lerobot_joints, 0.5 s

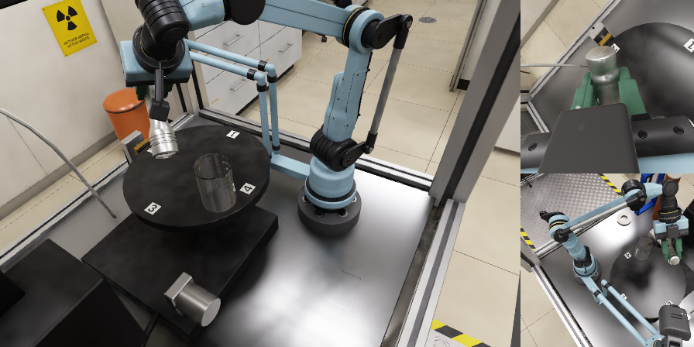R joints 25 -8 66 -43 86 104, 216 -262 403, -23 -65 -73, -82 53 -21, 29. Camera 556 212 694, -58 -44 -68, -54 84 -8
{"j1.pos": 25.0, "j2.pos": -8.2, "j3.pos": 66.2, "j4.pos": -43.2, "j5.pos": 86.2, "j6.pos": 103.8, "grip.pos": 31}

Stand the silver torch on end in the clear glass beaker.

{"j1.pos": 5.2, "j2.pos": -14.7, "j3.pos": 73.6, "j4.pos": -63.6, "j5.pos": 97.4, "j6.pos": 105.0, "grip.pos": 24}
